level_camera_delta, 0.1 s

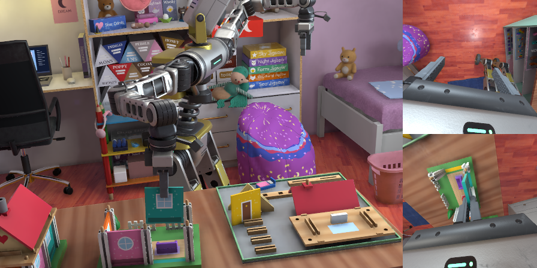R -128 577 1094, -6 100 0, 4 0 -100, 5. L 422 457 2093, 0 100 0, -37 0 -93, 110. Base. Camera 1608, -2 36 93, 100 6 0

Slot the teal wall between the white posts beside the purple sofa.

R501505500500500500495 L500500500 B500500500
